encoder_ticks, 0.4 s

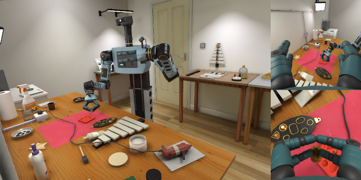R joints 1 10 -12 111 26 -73 67, 499 -117 80, 50 40 -77, 63 -78 0, 0, tips 19 -6 109, 19 7 108, -19 15 109, -19 -15 109. L joints 49 41 -5 80 -57 89 -143, 529 228 481, 13 -99 -7, -99 -12 -3, 112, tips 19 66 131, 19 -66 131, -19 -66 131, -19 66 131. Torso joints 756. Base. Camera 1343 714 568, -84 -45 -29, -45 89 -7
2056,2167,1914,3317,2347,1219,2811,0,19,-6,109,19,7,108,-19,15,109,-19,-15,109,2605,2509,1991,2959,1400,3066,418,112,19,66,131,19,-66,131,-19,-66,131,-19,66,131,756,0,0,2048

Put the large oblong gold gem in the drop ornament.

2158,2101,1791,3158,2375,1254,2712,0,19,-5,109,19,5,107,-19,11,107,-19,-11,107,2605,2509,1991,2959,1401,3066,418,112,19,66,131,19,-66,131,-19,-66,131,-19,66,131,756,0,0,2048
